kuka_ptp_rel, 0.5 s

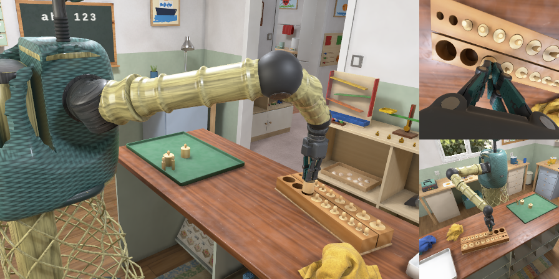R joints 119 54 36 91 -71 -62 36, 760 -487 135, 0 0 -100, -21 -98 0, 6. Torso joints 696. Base. Camera -284 -1191 727, 57 74 -36, 80 -60 3

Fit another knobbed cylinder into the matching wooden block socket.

PTP_REL {A1 -0.43, A2 -0.14, A3 -0.14, A4 -0.08, A5 -0.07, A6 0.53, A7 0.05}
GRIP(0.0)
